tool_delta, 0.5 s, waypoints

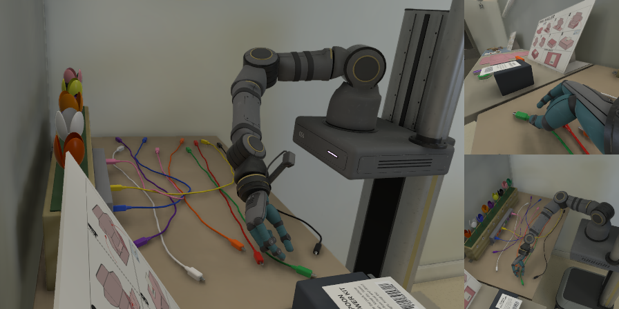R 126 380 616, 65 64 -40, -53 0 -85, 10, tips 13 24 104, 13 55 106, 5 37 62. Base. Camera 413, 3 33 94, 100 -10 0

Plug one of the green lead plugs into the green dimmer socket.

R503499538501501499499t500500500i500500500m500500500 B500500500
